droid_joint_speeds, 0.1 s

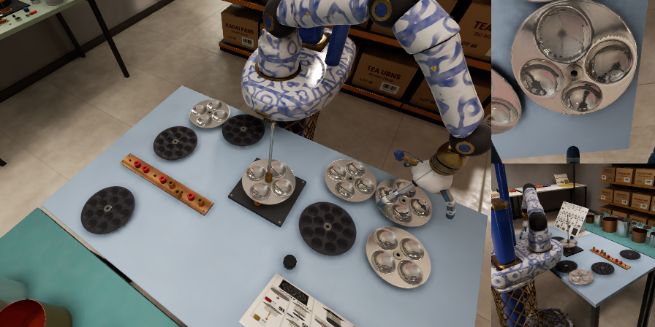R joints -69 60 5 73 -7 48 -64, 237 539 838, 0 -2 -100, -77 64 -1, 142, tips 0 -104 132, 90 52 133, -89 51 133. Torso joints 584. Base. Camera 783 338 1515, -48 -33 -82, -53 85 -3

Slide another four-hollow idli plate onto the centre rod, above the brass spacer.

[-0.01, 0.08, 0.00, -0.04, -0.01, -0.04, 0.01, 0.00, 0.000, 0.039, 0.029, -0.014, -0.009, 0.023, 0.029, -0.016, 0.028, 0.000, 0.000, 0.000, 0.00]
